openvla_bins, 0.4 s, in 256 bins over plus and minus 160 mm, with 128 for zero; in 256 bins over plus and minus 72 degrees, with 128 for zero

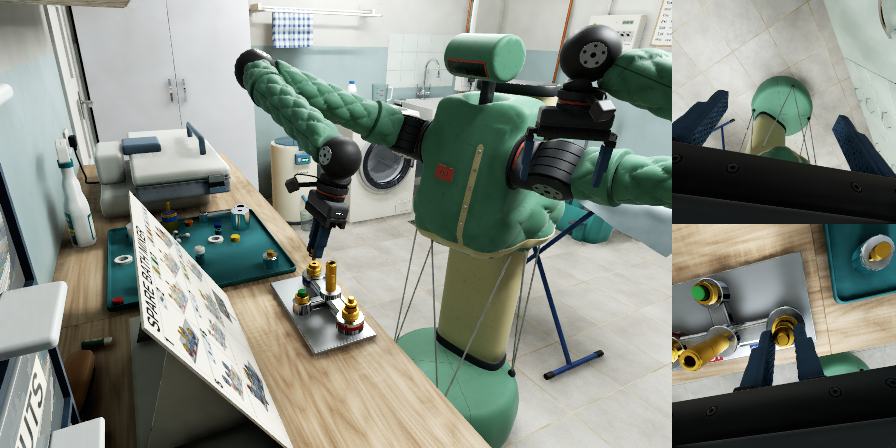R -46 56 927, -26 92 29, -43 -38 82, 21. L 410 -87 775, -2 91 41, -96 -14 26, 110. Base. Camera 1384, 2 -91 -41

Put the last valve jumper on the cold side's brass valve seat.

128 129 128 128 128 128 0 128 128 128 128 128 128 255 128 128 128
